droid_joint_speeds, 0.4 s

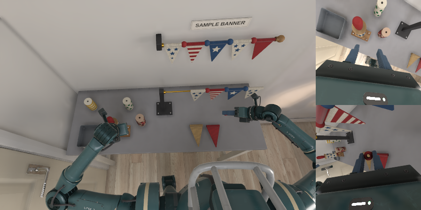R joints 52 64 -50 115 -87 60 43, 466 -176 144, 31 62 -72, 11 -77 -62, 24. L joints 49 82 -20 130 -92 104 53, 364 363 243, 35 6 -94, 19 -98 0, 52. Torso joints 404. Base. Camera 136 146 990, 42 4 -91, -2 -100 -5

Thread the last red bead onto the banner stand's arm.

[-0.41, 0.47, 0.40, -0.43, 1.27, -0.12, -0.75, 1.00, 0.00, 0.00, 0.00, 0.00, 0.00, 0.00, 0.00, 0.53, 0.000, 0.000, 0.000, 0.000]
